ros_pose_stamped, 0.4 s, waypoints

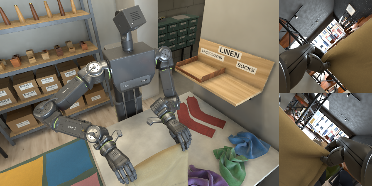R 609 -229 315, 53 19 -83, 80 22 56, 4, tips 14 33 103, 19 51 106, 4 50 105, -11 45 102, -23 45 92. L 588 3 314, 62 4 -78, -78 -4 -62, 4, tips 15 -37 102, 17 -53 106, 3 -53 106, -10 -46 102, -23 -48 92. Base. Camera 923 -289 907, -76 29 -58, 41 91 -8
right_pose: {position: {x: 0.6085, y: -0.2291, z: 0.3151}, orientation: {x: 0.572, y: 0.765, z: 0.247, w: 0.162}}
right_gripper: {position: 0.0044}
right_thumb: {thumb_x: 0.0136, thumb_y: 0.0333, thumb_z: 0.1030}
right_index: {index_x: 0.0185, index_y: 0.0507, index_z: 0.1059}
right_middle: {middle_x: 0.0037, middle_y: 0.0500, middle_z: 0.1046}
right_ring: {ring_x: -0.0111, ring_y: 0.0445, ring_z: 0.1024}
right_little: {little_x: -0.0230, little_y: 0.0449, little_z: 0.0920}
left_pose: {position: {x: 0.5881, y: 0.0025, z: 0.3140}, orientation: {x: -0.684, y: 0.651, z: -0.223, w: 0.240}}
left_gripper: {position: 0.0038}
left_thumb: {thumb_x: 0.0153, thumb_y: -0.0368, thumb_z: 0.1020}
left_index: {index_x: 0.0173, index_y: -0.0531, index_z: 0.1056}
left_middle: {middle_x: 0.0033, middle_y: -0.0531, middle_z: 0.1056}
left_ring: {ring_x: -0.0104, ring_y: -0.0462, ring_z: 0.1024}
left_little: {little_x: -0.0231, little_y: -0.0478, little_z: 0.0920}
base: {forward: 0.0000, left: 0.0000, turn_left: 0.000}

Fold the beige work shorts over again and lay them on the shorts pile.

right_pose: {position: {x: 0.6847, y: -0.2303, z: 0.3151}, orientation: {x: 0.571, y: 0.760, z: 0.256, w: 0.174}}
right_gripper: {position: 0.0000}
right_thumb: {thumb_x: 0.0151, thumb_y: 0.0487, thumb_z: 0.0967}
right_index: {index_x: 0.0171, index_y: 0.0367, index_z: 0.1006}
right_middle: {middle_x: 0.0040, middle_y: 0.0459, middle_z: 0.1025}
right_ring: {ring_x: -0.0109, ring_y: 0.0443, ring_z: 0.1020}
right_little: {little_x: -0.0228, little_y: 0.0458, little_z: 0.0920}
left_pose: {position: {x: 0.6642, y: 0.0013, z: 0.3140}, orientation: {x: -0.670, y: 0.658, z: -0.240, w: 0.245}}
left_gripper: {position: 0.0000}
left_thumb: {thumb_x: 0.0151, thumb_y: -0.0477, thumb_z: 0.0968}
left_index: {index_x: 0.0169, index_y: -0.0406, index_z: 0.1013}
left_middle: {middle_x: 0.0032, middle_y: -0.0466, middle_z: 0.1032}
left_ring: {ring_x: -0.0104, ring_y: -0.0470, ring_z: 0.1024}
left_little: {little_x: -0.0230, little_y: -0.0487, little_z: 0.0920}
base: {forward: 0.0004, left: 0.0001, turn_left: -0.001}
